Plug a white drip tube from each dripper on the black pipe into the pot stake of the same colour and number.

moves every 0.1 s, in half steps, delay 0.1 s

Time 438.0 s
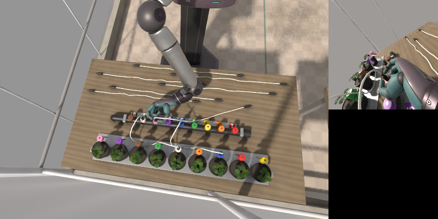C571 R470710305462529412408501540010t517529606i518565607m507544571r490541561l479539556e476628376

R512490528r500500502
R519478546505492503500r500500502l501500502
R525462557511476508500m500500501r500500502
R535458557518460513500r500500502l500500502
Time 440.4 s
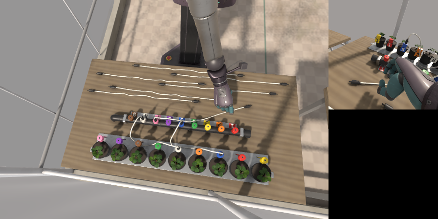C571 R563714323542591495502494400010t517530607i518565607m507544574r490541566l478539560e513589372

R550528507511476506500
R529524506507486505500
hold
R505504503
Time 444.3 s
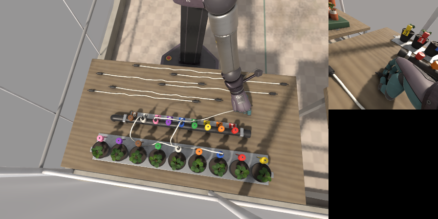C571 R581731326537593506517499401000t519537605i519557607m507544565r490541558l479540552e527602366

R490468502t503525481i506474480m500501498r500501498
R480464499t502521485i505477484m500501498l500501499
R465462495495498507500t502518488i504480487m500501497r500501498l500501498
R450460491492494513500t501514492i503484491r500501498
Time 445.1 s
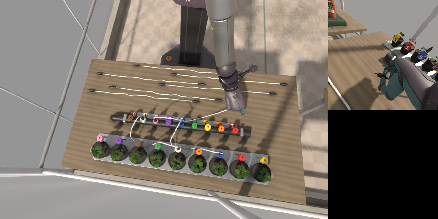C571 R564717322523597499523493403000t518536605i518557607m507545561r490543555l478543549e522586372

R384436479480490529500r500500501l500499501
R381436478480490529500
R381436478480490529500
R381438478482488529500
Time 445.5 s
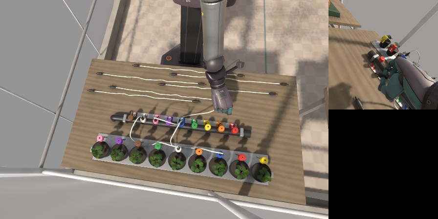C571 R540705317505599487531486406000t518536605i519557607m507545562r490543556l477542550e518576378

R381440476480488531500
R377444478480490531500
R377448478480490531500
R375452478480490531500
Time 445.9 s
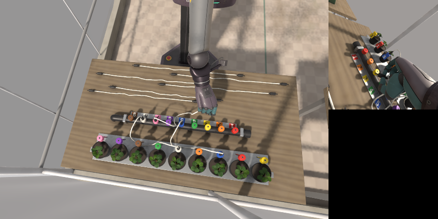C571 R522696313490597477539482410000t518536605i519557607m507545562r490543556l477542550e513570384

R375456475480488531500
R373460477480488531500
R371464475479488532500
R369470477479490532500
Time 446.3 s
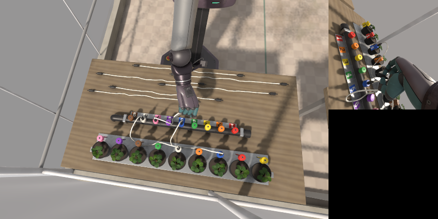C571 R499689307474590464549480415000t518536605i519557607m507545562r490543556l477542550e507568386

R369476475480490531500
R369480475480490529500
R369486475480490529500
R367492476480490529500
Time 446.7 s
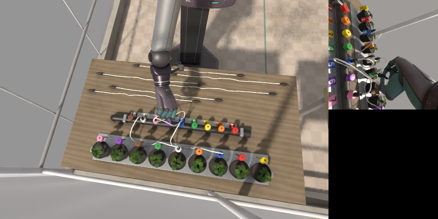C571 R476685302462579452558480421000t518536605i519557607m507545562r490543556l477542550e500571385

R367498476480488531500m500500501
R367502476480488531500
R367506476480488531500t502514492i503485491
R367508476480490529500
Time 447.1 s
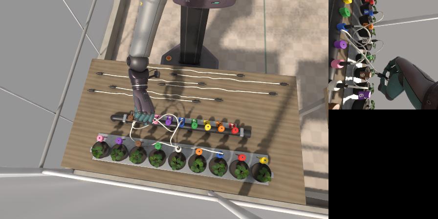C571 R452684297452565441567483428000t518536605i519557607m507545563r490543556l477542550e491581382

R365510476480490529500t502513493i503487492
R367510476480490529500
R367510476479490532500
R371512475479490532500t501514492i503485491
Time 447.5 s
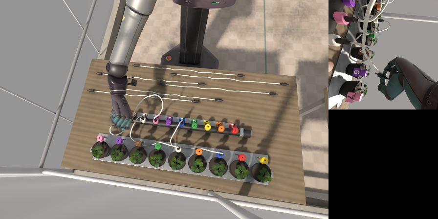C571 R429686292446548431574487434000t518536605i519557607m507545563r490543556l477542550e480595380

R383520473482490527500t502518490i504483489
R402530470485492522500t503520487i505480486
R437534471489494518500t503523484i505478483
R464534477492496511500t504526482i506476481
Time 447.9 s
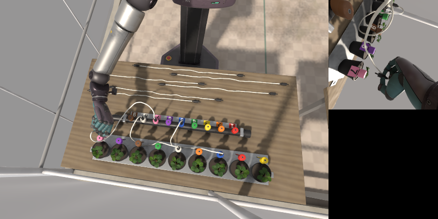C571 R410690286444533424579492439000t519536605i519557607m507545563r490543556l477542550e470614381

R486522486495498507500t504528479i507474478
Rt503525483i506477482m500500499r500500499
Rt502521486i505479485m500501498r500501498l500501499
Rt502517490i504482489
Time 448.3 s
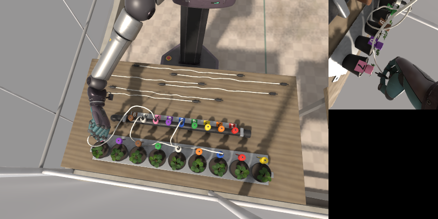C571 R408693284444530423580493440000t519536605i519557607m507546562r490543555l477542550e468620381

Rt501513493i503486492
Rt501512493l501500500
Rm500499501r500500501l501500501
hold
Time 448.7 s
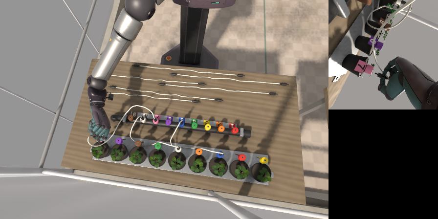C571 R408693284444530423580493440001t518535606i519557607m507546561r490544555l478543550e469620381

hold
hold
hold
R502496502
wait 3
R507504503500500502500
R511510504
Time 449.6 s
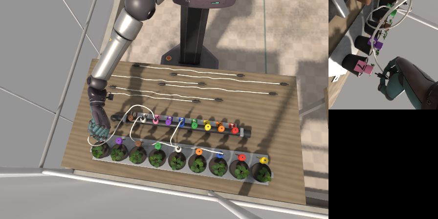C571 R408693284444530423580493440000t518535606i519557607m507545562r490544555l478543550e469620381

R510512502
R509512503500500502500
R504510501
R502508502
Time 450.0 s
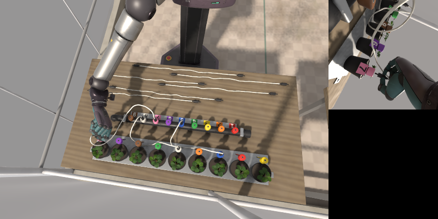C571 R410695284444530423580494440000t518535606i519557607m507545562r490544555l478543550e469621381

R502508502
R502510502
Rt503517490i504484489m500500501r500499500l501499501
Rt503520488i504482487
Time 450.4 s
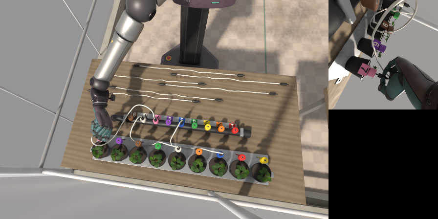C571 R410696284444529423580494440001t517535606i519556607m507545562r490544555l478543550e469622381

R503506504t504522485i505479484
Rt505525483i506477482
Rt505527480i506475479
Rt506528479i507474478
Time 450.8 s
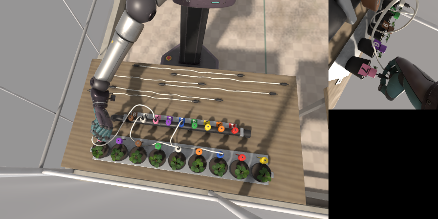C571 R410696284444529423580495440000t517536606i519556607m507545563r490543556l478542551e469622381

R503508504500500498500
R503510504497500496500
R503518504495500495500
R501524506493498491500
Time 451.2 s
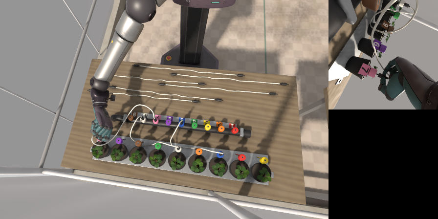C571 R410697284444529422580493440000t517536605i519557607m507545563r490543556l478542551e468623381

R499530506492486489500
R499534506494476489500
R499534506497470492500
R499530506499472494500
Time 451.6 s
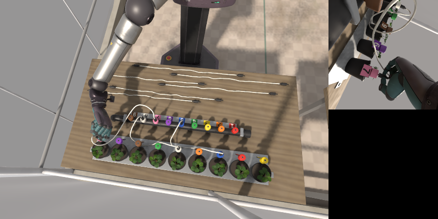C571 R409698284453528417584486448000t516537605i518557607m507545563r490543556l478542551e465634385

R499528506499476496500
R501528508502478498500
R505526509502484498500t507526480e488610554
hold
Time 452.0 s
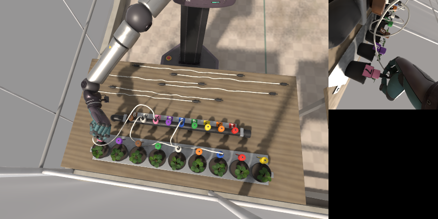C571 R410699284466528410590484460000t515538604i518558607m507545563r490543556l478542551e461650392

hold
hold
hold
R503514508e501490494
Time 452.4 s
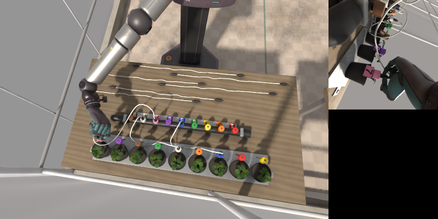C571 R410699284468529410591484462000t513538604i518558607m507545563r490543556l478542551e461654394

R503504506e502466484
R503494506
R503488506
R503486506
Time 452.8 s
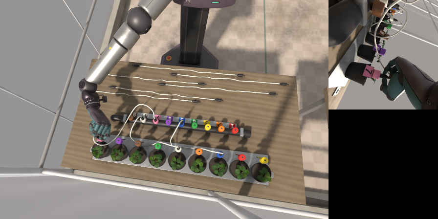C571 R410699284468530410591484462000t514538605i518558607m507545563r490543556l478542551e461647391

hold
hold
hold
R503492506t505521485i505478484
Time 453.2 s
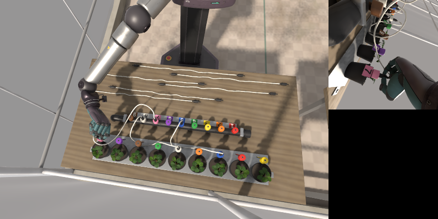C571 R410699284468530410591484462000t515537605i518558607m507545563r490543556l478542551e461645390

R503494506t502508496i502491496
Rt500499500i500501500
Rt500497500i499503500
Rt500495499i499505499
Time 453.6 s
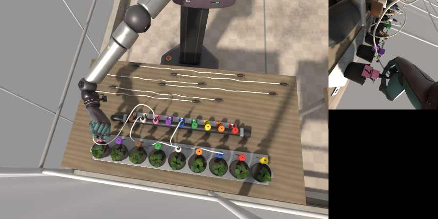C571 R410698284468529410591484462001t515536606i519559608m507545563r490543556l478542551e461645390

Rt501493500i499506499m500499505r500498504l500500503
Rt502495501m500498507r500499504l500499503
R503498506i500502500m500498507r500498507l501498506
R509492521m499500506l500499503
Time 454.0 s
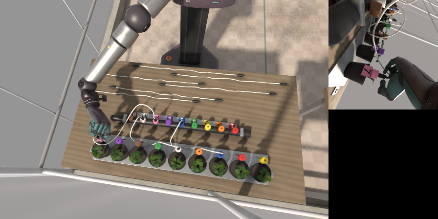C571 R410698285468529410591484462010t517529606i518565607m507543568r490542559l478541554e461645390

R516484538m499500505r500500504l500500503
R524470553507506491500r500500502l500500502
R531460560515512479500r500500502
R546458562523520468500
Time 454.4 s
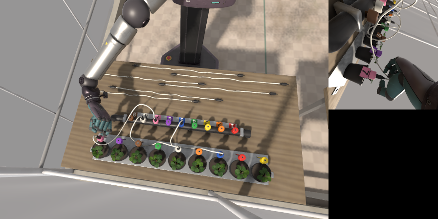C571 R413695292467534412589481459010t517529606i518565607m506543574r490541565l478540558e463626386

R572474562528524457500r500500501l500500501
R598496560533528452500
R618514555535528450500
R623524552535528450500l501499501
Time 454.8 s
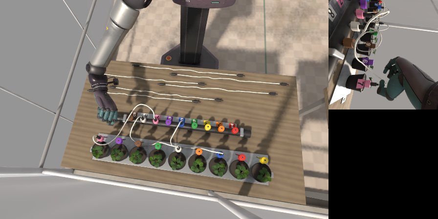C571 R424693302465554423577469444010t517529606i518565607m506543574r490541565l478540559e472603382

R625528550535528450500
R623530550535528450500
R623530550535528450500
R621530550535528450500
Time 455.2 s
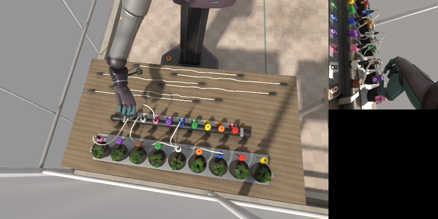C571 R446699311473577442556463425010t517529606i518565607m506543574r490541566l479539560e481590381

R621528548535528452500
R621528548533528452500
R621528548533528452500
R621530548533528450500
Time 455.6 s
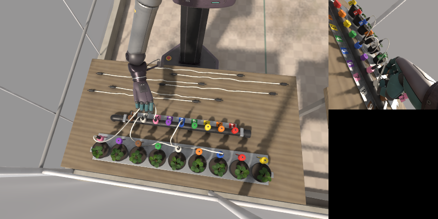C571 R470705321493594465528469409010t517529606i518565607m506543574r490541566l479539560e488583382

R621530548533528452500
R619530551533528452500i500499500
R619530551535528452500t501500500
R617532549532526455500i500499500
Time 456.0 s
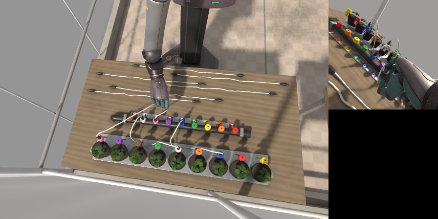C571 R487710329513597481506480402006t515533604i517566608m506543574r490541566l479539560e491580382

R618540547528520459500t505493504i500497500
R616546543523512468500t509488507i501497499
R611552537517504477500t510491506i502490496m500500499r500500499l500500499
R503492504497496507500t510494505i503483493m500499498r500500497l500500497 B500500500
